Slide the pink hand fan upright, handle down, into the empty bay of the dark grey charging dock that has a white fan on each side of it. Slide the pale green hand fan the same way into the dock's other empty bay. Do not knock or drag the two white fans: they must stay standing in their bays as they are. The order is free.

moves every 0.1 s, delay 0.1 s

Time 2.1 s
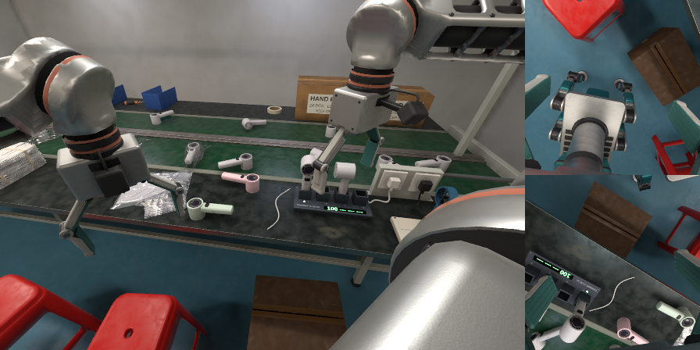C535 R541567342500600500419500442144e622507321 L440581319500600500581500558144e384530258

hold
R500500502500502501500
R499499505499506503500
R499499510498510506500
R498499514497515509500
R497499520495521512500
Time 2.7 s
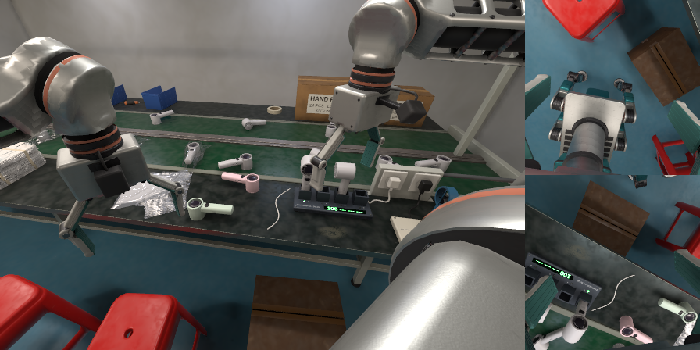C535 R541566344497600499416497447144e624510322 L440581319500600500581500558144e384530258

R496500526493526514500
R494501531490529516500
R492504532488530516500e505562515
R488507533486531516492e498567520
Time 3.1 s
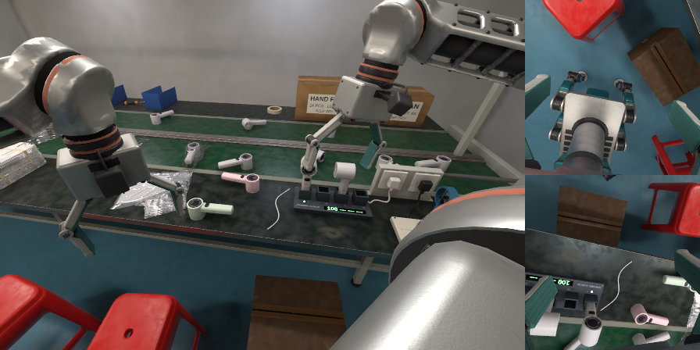C535 R539566352479598494406479474144e628524324 L440581319500600500581500558144e384530258

R483510533484530515500
R479513533481529513482
R475516531480527511500
R471518529479524509489e480538520
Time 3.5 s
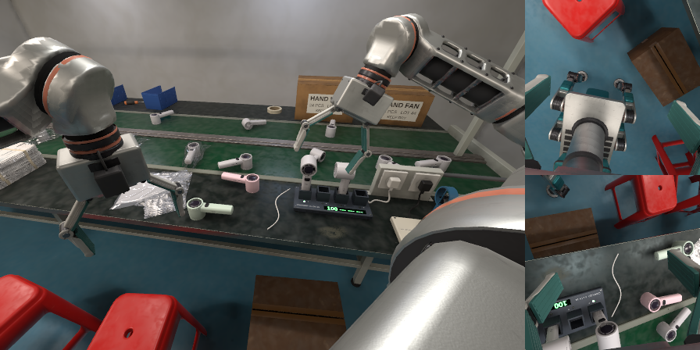C535 R534569364458590487409460514126e626544330 L440581319500600500581500558144e384530257

R468519525480521507500e476531521
R466518522481518504500
R464519518482516503488
R458522517481516500500e461533524
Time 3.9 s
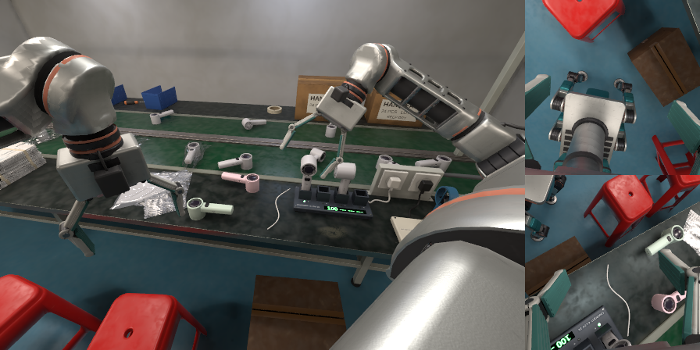C535 R524576373446581478422461548115e618557338 L440581319500600500581500558144e384530257

R450527516479516498489e455529525
R441530513477516494500e447525527
R436533509477516491489e441520527
R433536505479515487500e437515525
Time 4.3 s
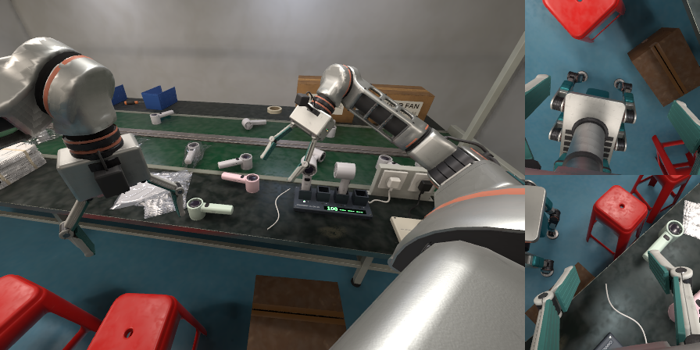C535 R507584379442575469432478570092e602568347 L440581319500600500581500558144e384530257

R433538502481515484487e434510523
R433540498485514480500e432503520
R435542496488515476497
R442541496492514474500
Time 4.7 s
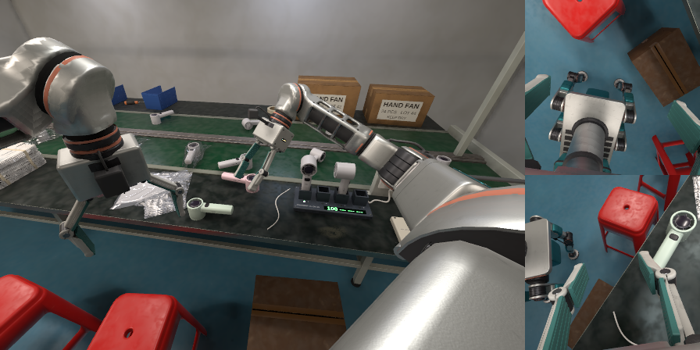C535 R484597380450576459445509583068e579572355 L440581319500600500581500558144e384530258

R453539498497514474500
R469528500500511480500
R485515501502507489500
hold
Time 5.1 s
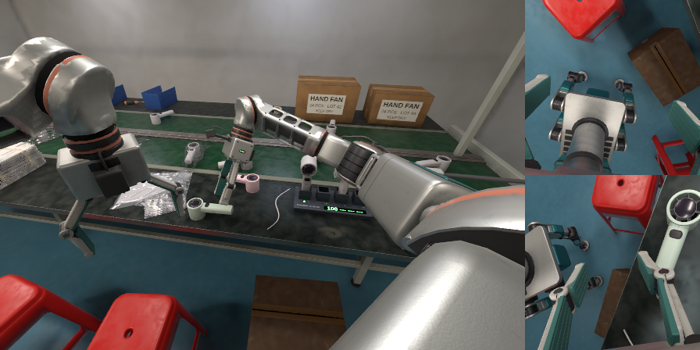C535 R466611378468586459464529589066e556570359 L440581319500600500581500558144e385530258

hold
hold
hold
R497501502501501498500
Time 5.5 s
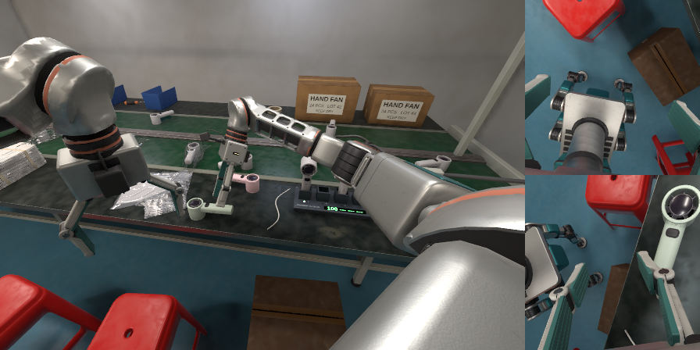C535 R465612379470587461468529590066e554570359 L440581319500600500581500558144e384530258

R493502505502502496500
R486503510504504491500
R481503515506507487500
R478501521510511482500
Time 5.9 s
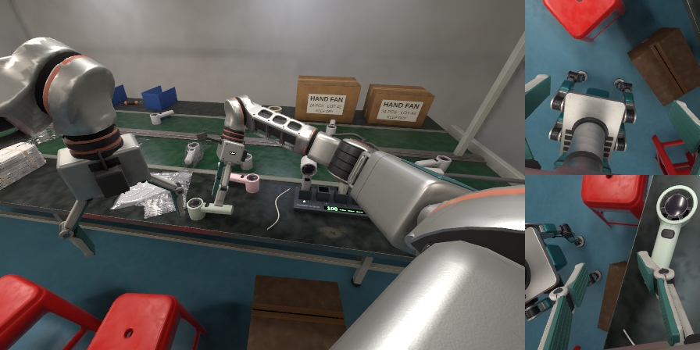C535 R463613380473589463471529591066e550568359 L440581319500600500581500558144e384530258

R478499524513514478500
R481502524516516477500
R485507523518517478500
R490516518517516482500
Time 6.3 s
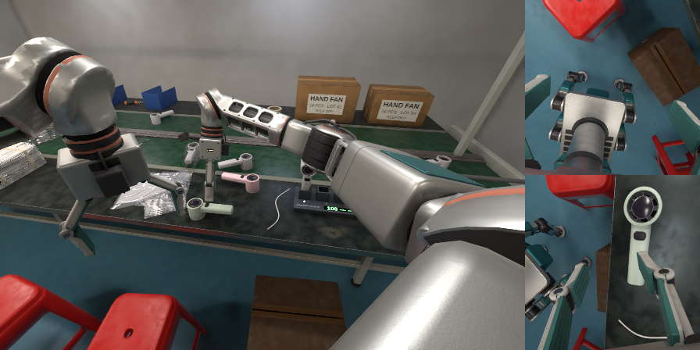C535 R456613388491597478491521597066e532558358 L440581319500600500581500558144e384530258

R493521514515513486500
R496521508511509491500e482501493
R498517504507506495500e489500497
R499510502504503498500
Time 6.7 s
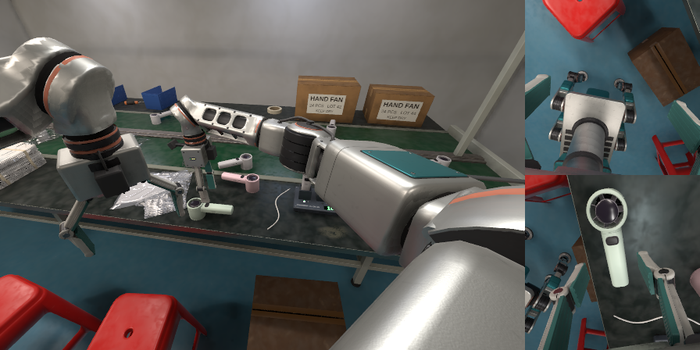C535 R453619393508600495510504599066e520556354 L440581319500600500581500558144e384530258

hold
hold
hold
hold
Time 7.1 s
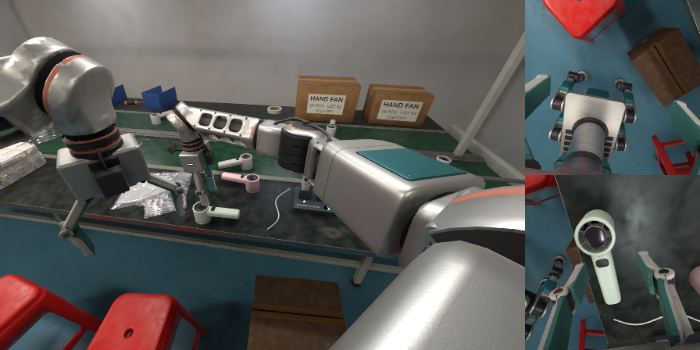C535 R452622394510600499513500599066e520556353 L440581319500600500581500558144e384530258

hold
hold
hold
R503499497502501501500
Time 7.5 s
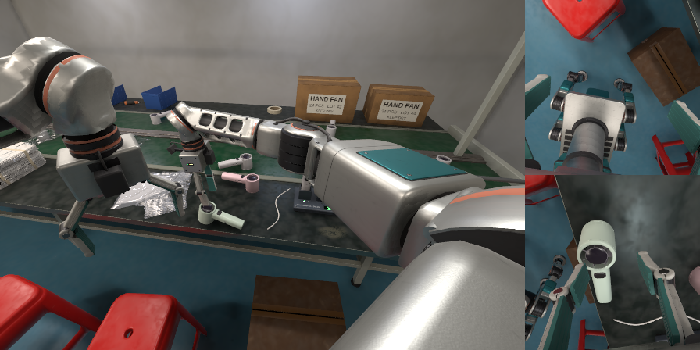C535 R452622394510600499513500599066e520556353 L440581319500600500581500558144e384530258

R507496493504503502500
R515492486505505504500
R523489480504507507500
R529497478501508508500
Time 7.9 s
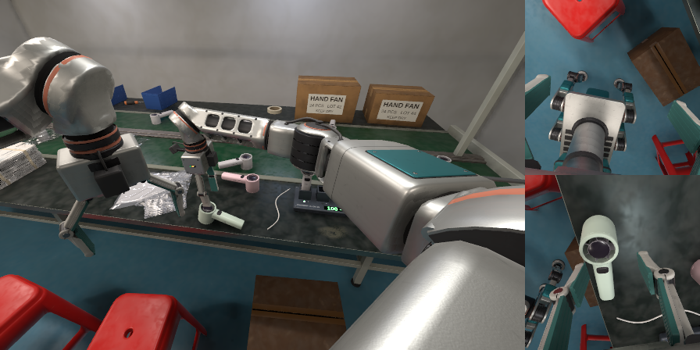C535 R455620390507600503517496598066e527557356 L440581319500600500581500558144e384530257

R530508480498509509500
R524516486497507507500
R515515492497505505500
R507509496
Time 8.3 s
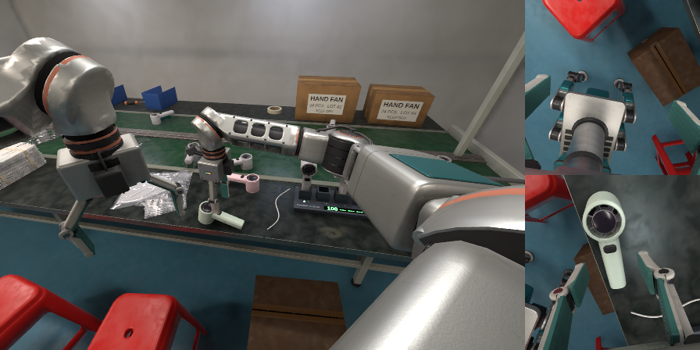C535 R464622384497600503526498596066e546563360 L440581319500600500581500558144e384530257

hold
hold
hold
R500505500
R499509500499500500496
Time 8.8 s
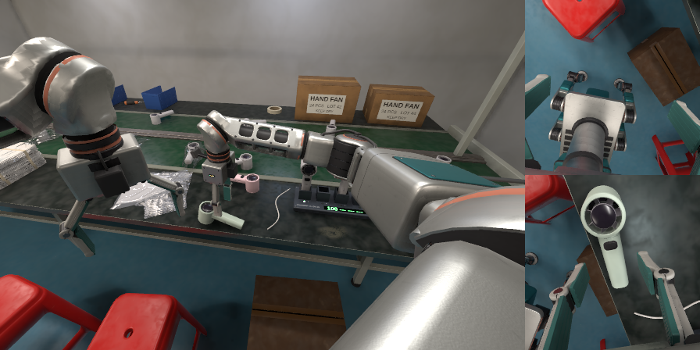C535 R466624384496600502528500596066e550565359 L440581319500600500581500558144e384530258

R498518500
R498525501500500500488
R498531500
R499531500e496519495
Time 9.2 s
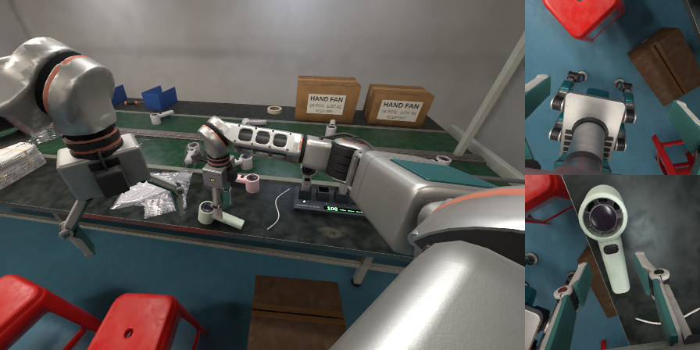C535 R465629384496600501528501596054e549568359 L440581319500600500581500558144e384530258

R499525500500500500497e497517495
R500517501
hold
R500504500
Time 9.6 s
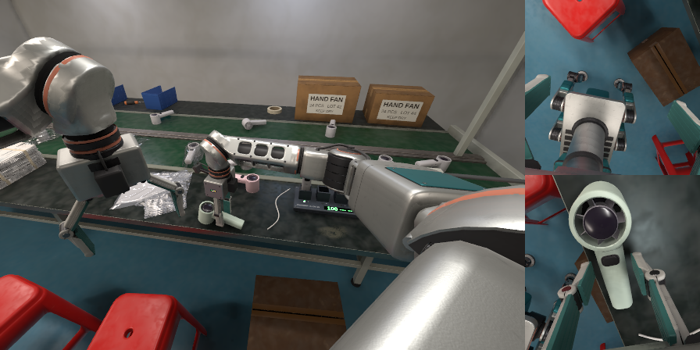C535 R465638384496600501528500596051e548573357 L440581319500600500581500558144e384530257

hold
R499501500500500500460
R500500500500500500460
R500499500500500500462
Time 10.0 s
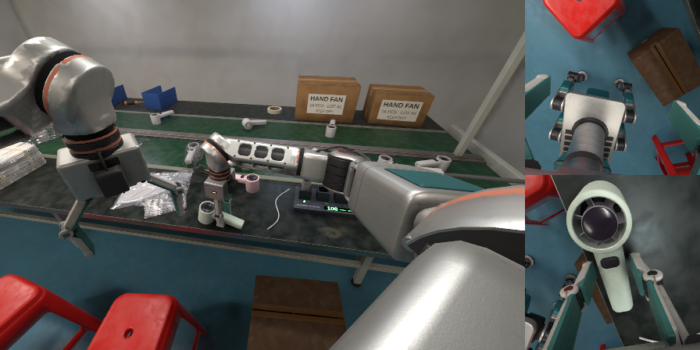C535 R465639384496600501528500596038e548574357 L440581319500600500581500558144e384530258

hold
hold
R500495500
R500490500
R500479500
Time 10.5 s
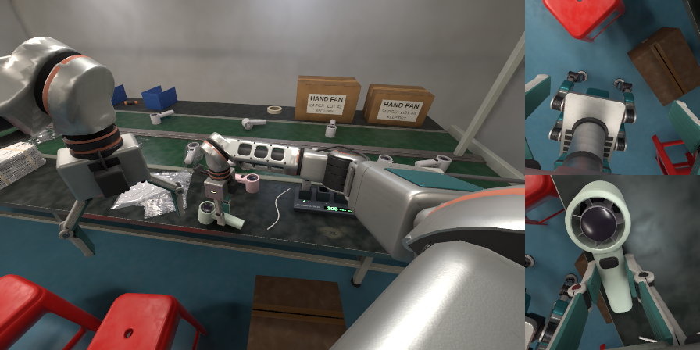C535 R465639384496600501528500596032e548574357 L440581319500600500581500558144e384530257

R500471500
R500464500
R500464500
R500470500
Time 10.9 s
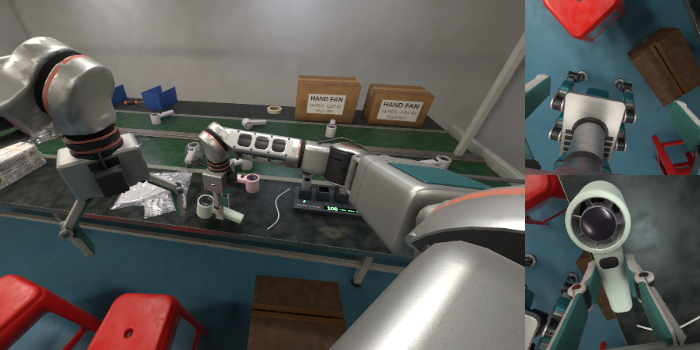C535 R465630384496600501528500596032e548569358 L440581319500600500581500558144e384530257

R500479500
hold
hold
R500499500
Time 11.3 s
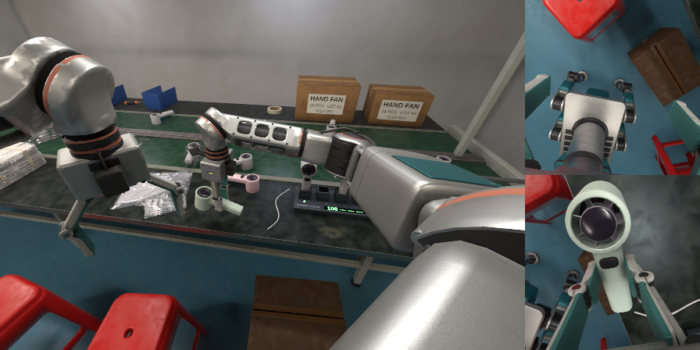C535 R465622384496600501528500596032e548564360 L440581319500600500581500558144e384530258

hold
hold
R505497499501500501500
R512495499501499502500
R520492499502499504500
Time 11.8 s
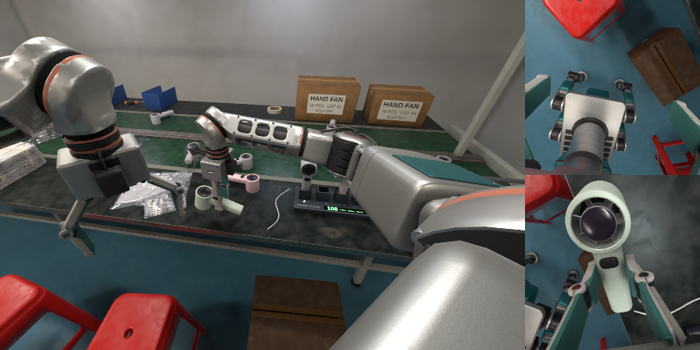C535 R466621384496600501527500596032e549564360 L440581319500600500581500558144e385530257

R527490500502499505500
R537486499502498507500
R548482499503498509500
R559479498504498513500e583504485
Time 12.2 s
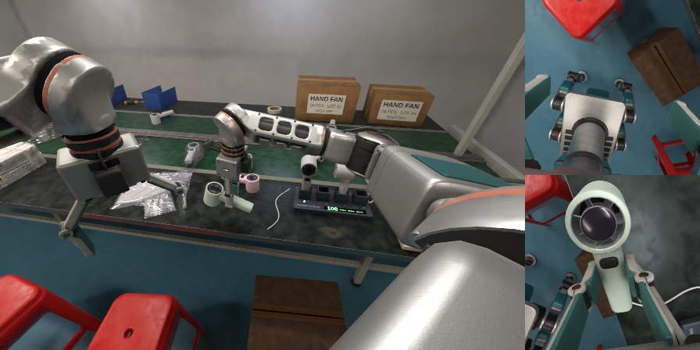C535 R476617383489599504526499597032e562564360 L440581319500600500581500558144e385530257

R566477497505498515500
R570478497506498517500
R571479497506499517500
R567482497506501517500
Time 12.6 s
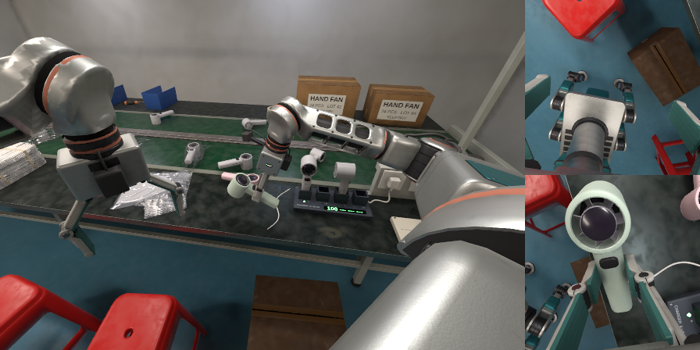C535 R499610383470595511524496597032e593565353 L440581319500600500581500558144e384530257

R562484496506503517500
R558486496506504517500
R557487497506506517500e560422432
R558487498506508517500e547425429
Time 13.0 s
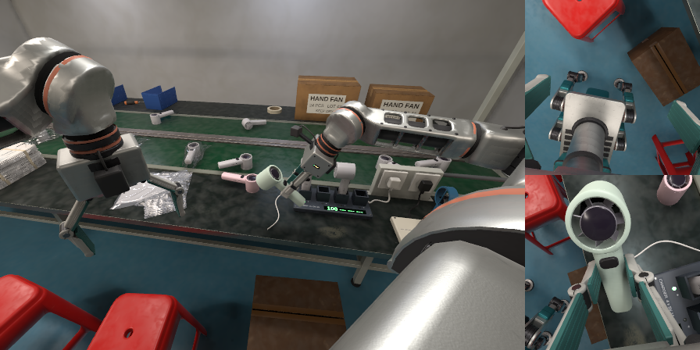C535 R520605381452586519528494596032e624550333 L440581319500600500581500558144e384530257

R564488500507513519500
R570489502509518520500
R574492504511524520500
R570494505511528518500
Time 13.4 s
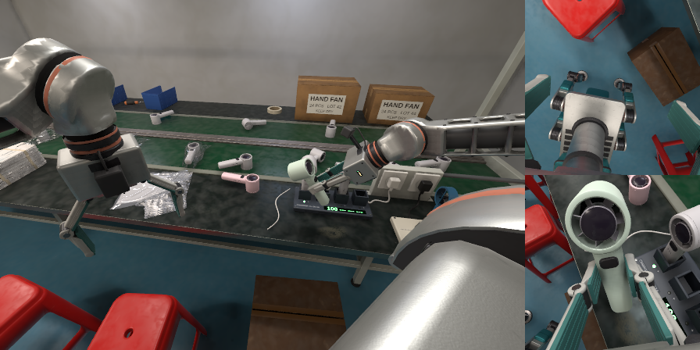C535 R543601381439571535544494590032e638526307 L440582319500600500581500558144e384530258

R557498506510527514500
R544499506507524510500e492464481
R534500505506521508500e485460500
R533501507506522507500
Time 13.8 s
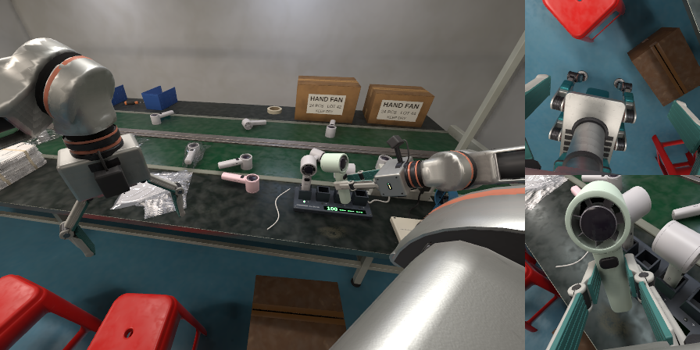C535 R562601383443555561571495571032e642517289 L440581319500600500581500558144e384530258

R537503510508527507500
R539505513508532506500
R540507515508536505500
R537509517507537504500
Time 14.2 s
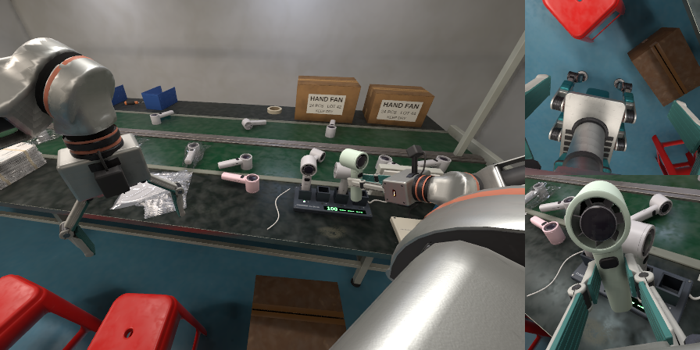C535 R574602386462545581590497543032e637507293 L440581319500600500581500558144e384530258

R533511518507536503500
R527512518506532502500
R519512518504527501500
R512509516503522501500
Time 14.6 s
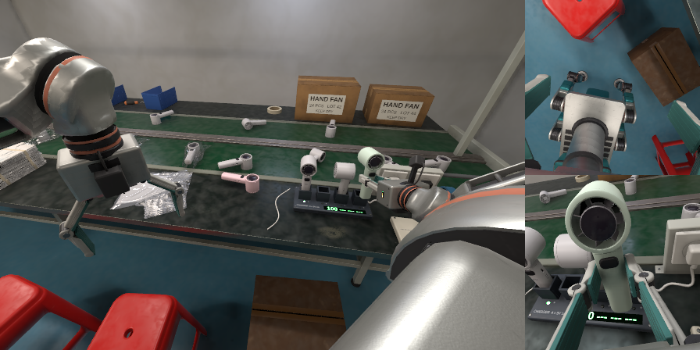C535 R586605392497538593600499503032e637517302 L440581319500600500581500558144e384530257

R506506513502515501500
R502503509502509501500
hold
R499500502501502500500
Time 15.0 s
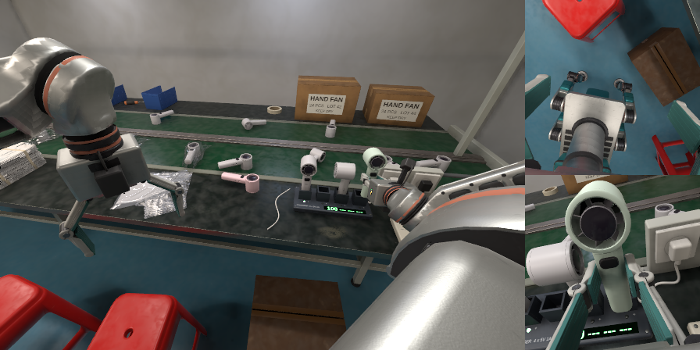C535 R589608396514536592599500485032e637527310 L440581319500600500581500558144e384530257

hold
hold
hold
R500499502
R501500505
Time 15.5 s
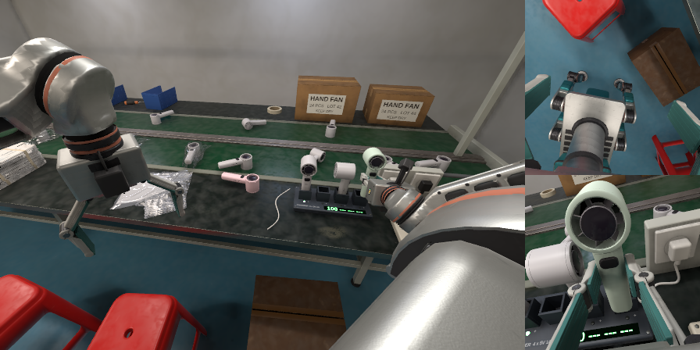C535 R589608396515535592599500484032e637529311 L440581319500600500581500558144e384530257

R502501510501499500500
R503502514
R503504517
R503506517
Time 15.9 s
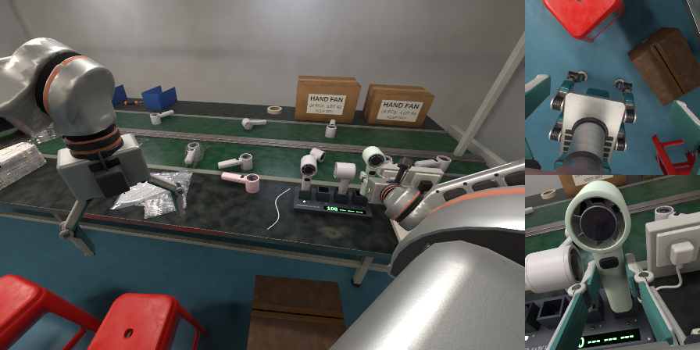C535 R589608399514535593599500485032e637529312 L440581319500600500581500558144e384530258

R503508515
R502509512
R501509507501500500500
R500509504502500499500
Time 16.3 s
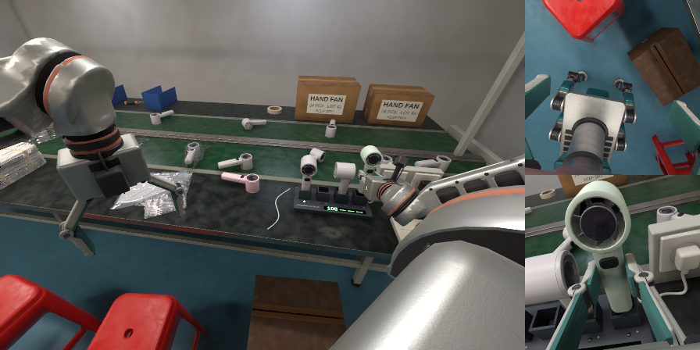C535 R590611405514535593599500485032e636532314 L440581319500600500581500558144e384530258

R501508501503500499500
R501508499504500499500
R500508498505500499500
R499508497506500499500
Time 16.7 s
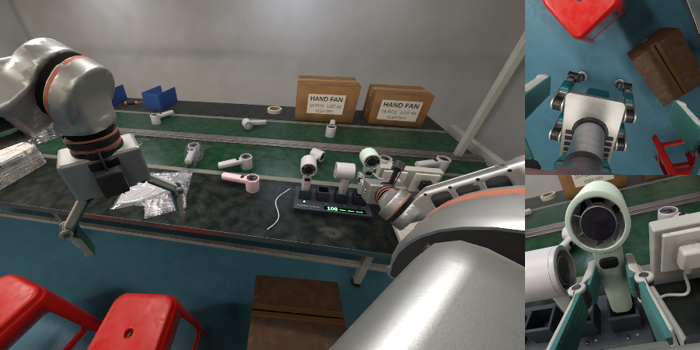C535 R591614406514532594599500485032e635535316 L440581319500600500581500558144e384530257

R499509497507500499500
R499509496506500499500
R499510497505500499500
R499511498
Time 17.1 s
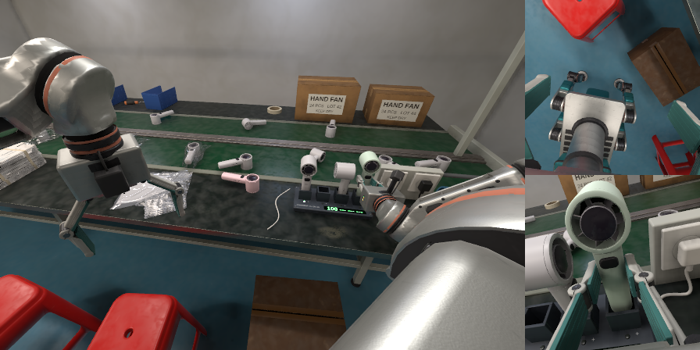C535 R590617405514524596599500485032e634539319 L440581319500600500581500558144e384530257

R500512499
R500512500
R500511501
R500509501
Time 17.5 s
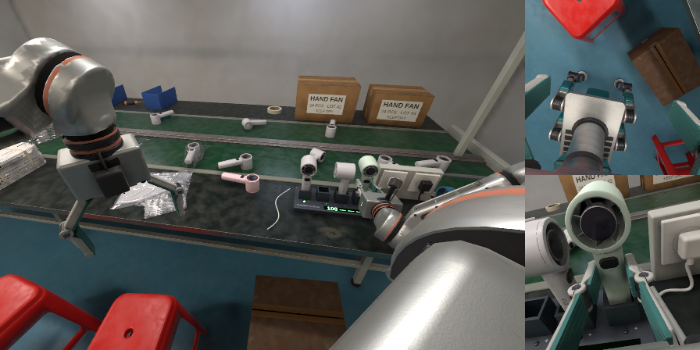C535 R590621404514522596599500485032e633543322 L440581319500600500581500558144e384530257

R500507501499500500500
R501506501
hold
R500502500
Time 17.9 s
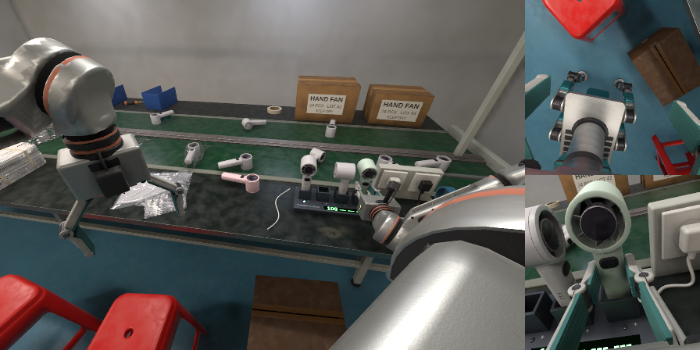C535 R590624405514523596599500485032e632545323 L440581319500600500581500558144e384530258

hold
hold
hold
hold
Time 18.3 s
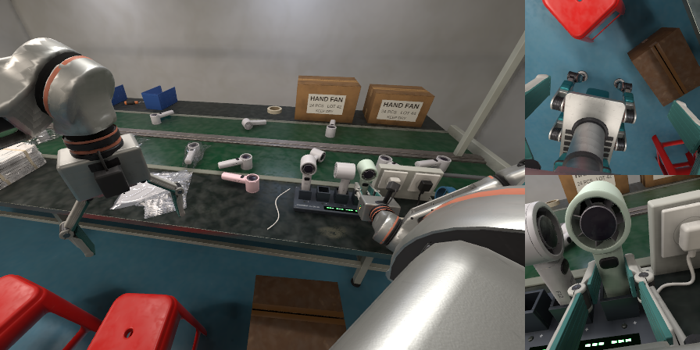C535 R590625405514523596599500485032e632545323 L440581319500600500581500558144e384530258

hold
hold
hold
hold
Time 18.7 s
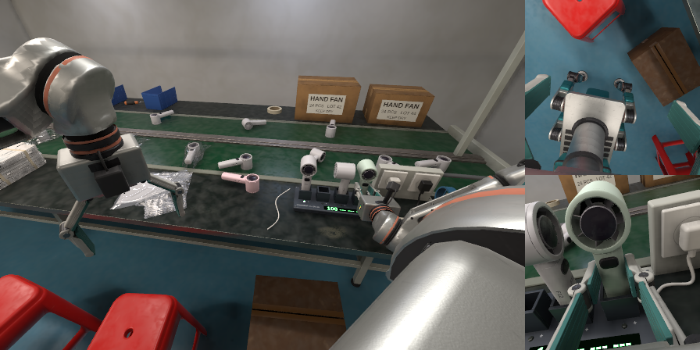C535 R590625405514523596599500485032e632545323 L440581319500600500581500558144e384530258

hold
R500500500500500500513
hold
hold
hold
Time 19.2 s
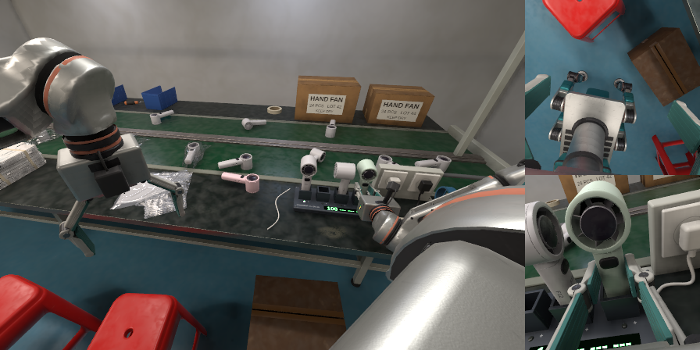C535 R590625405514523596599500485036e632545323 L440581319500600500581500558144e384530258

R500500500
hold
R500499497
R499498493
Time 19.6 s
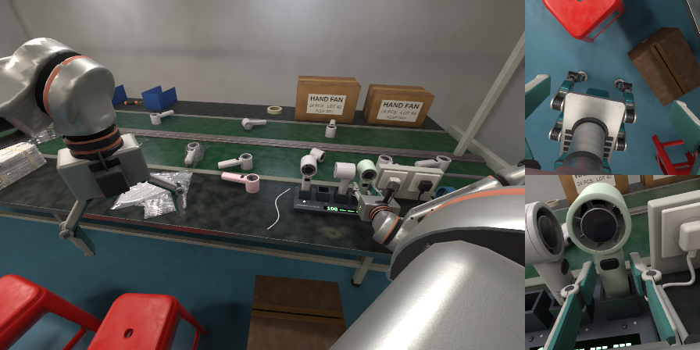C535 R590625405514523596599500485045e632545323 L440581319500600500581500558144e384530258

R498497483
R496495472
R492493462500501501500
R486490456499501502500
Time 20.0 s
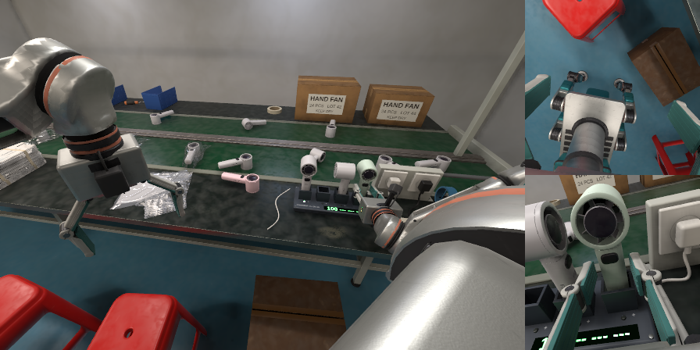C535 R589624400514523596599500485045e632544322 L440581319500600500581500558144e384530258

R473489461497503506500
R457489474494506511500
R441490490490509518500
R430491501487510522500
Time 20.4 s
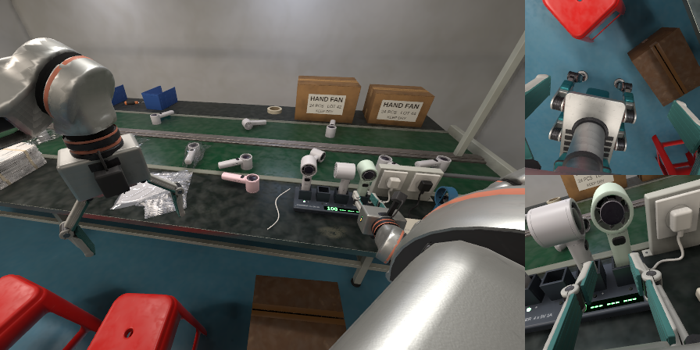C535 R581620386516527595598506482045e632544322 L440581319500600500581500558144e384530258

R426492506486511526503
R424493509485511528500
R425495512484512529507e461525536
R425497516484512529500e459519536
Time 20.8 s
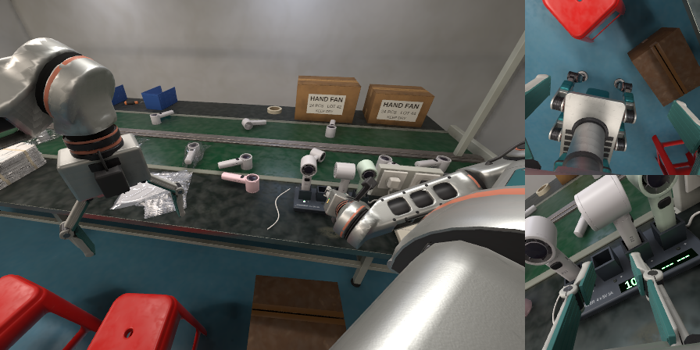C535 R557617388517547587590530467048e624555332 L440581319500600500581500558144e384530258

R426498520483512529504
R427500522483512529500
R429501526482513528504
R431503529481514527500
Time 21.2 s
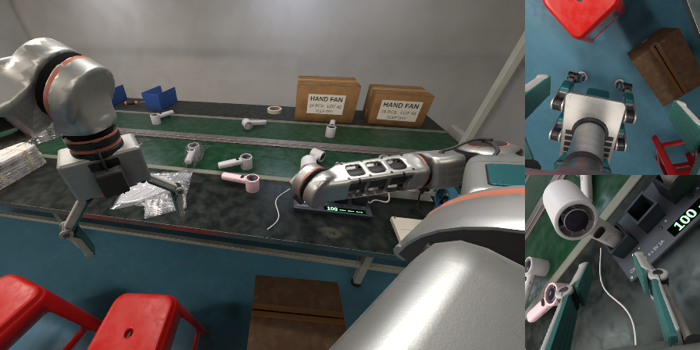C535 R531616394509568573569549446056e609561344 L440581319500600500581500558144e384530258

R434504533480515526504
R438505535479516526500
R444506536478517525500
R451507537477518525500
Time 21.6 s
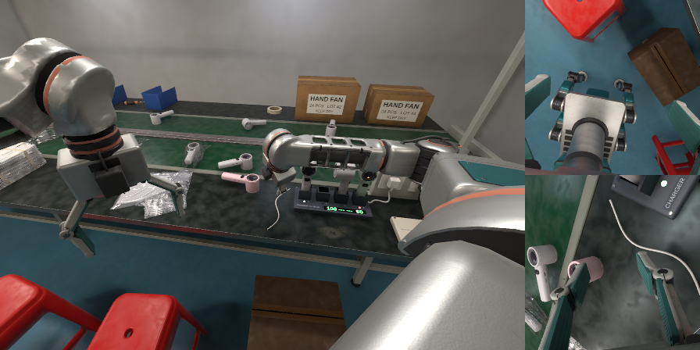C535 R507618405497584554541551424064e592565353 L440581319500600500581500558144e384530258

R457508537477518524500
R463508538478519524500
R468508538479520524503
R472509538480520524500
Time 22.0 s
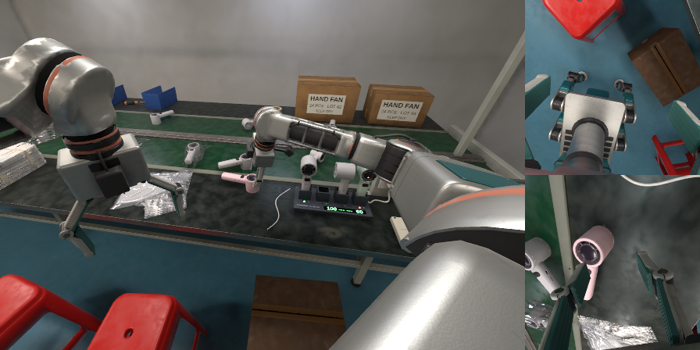C535 R490620418480593531509533406064e577568357 L440581319500600500581500558144e384530258

R477509536483520523500
R482509534486518520500
R488508528490514516500
R494507521494510511500
